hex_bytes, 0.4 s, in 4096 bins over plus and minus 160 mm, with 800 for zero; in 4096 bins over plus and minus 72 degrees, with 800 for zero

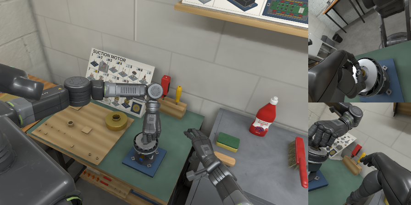R 196 716 578, -23 76 61, -16 -64 75, 96, tips 15 -12 123, 21 106 124, 4 106 125, -13 107 122, -28 104 102. L 17 738 618, 0 100 0, 3 0 100, 3, tips 18 -33 106, 19 -59 108, 7 -45 63, -10 -42 56, -22 -42 51. Base. Camera 868, 4 64 77, 100 -7 0

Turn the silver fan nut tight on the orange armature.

8038038028008008000008008008008008008008008008008008008008008008008058217FB7FA7FE3A3E0C7FD8418017F27AA80280080E83380380782D7FE80981C800800800
